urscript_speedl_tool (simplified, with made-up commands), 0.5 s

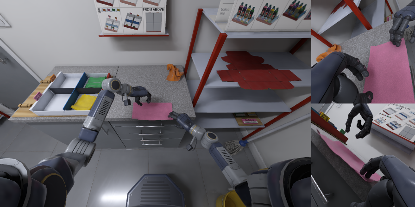R 112 648 364, -45 74 50, -49 -68 55, 60, tips 15 10 125, 24 85 125, 6 85 125, -10 40 66, -22 39 60. L -69 550 437, 12 99 6, -88 13 -46, 30, tips 15 -24 125, 24 -69 126, 7 -69 125, -10 -40 66, -21 -39 59. Base. Head 0 52. Camera 636, 0 79 61, 100 0 0

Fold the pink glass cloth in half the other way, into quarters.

right: speedl(in_tool([0.009, -0.008, -0.007, 0.00, 0.00, 0.00]), a=5)
right: rq_move(100)
right: set_thumb([0.000, 0.000, 0.000])
right: set_index([0.000, -0.002, 0.002])
right: set_middle([-0.002, -0.004, 0.002])
right: set_ring([0.000, 0.000, 0.000])
right: set_little([0.000, 0.000, 0.000])
left: speedl(in_tool([0.000, 0.000, 0.000, 0.00, 0.00, 0.00]), a=5)
left: rq_move(175)
left: set_thumb([0.000, 0.000, 0.000])
left: set_index([0.000, 0.000, 0.000])
left: set_middle([0.000, 0.000, 0.000])
left: set_ring([0.000, 0.000, 0.000])
left: set_little([0.000, 0.000, 0.000])
set_base([0.000, 0.000, 0.000])
set_head([0.00, 0.00])
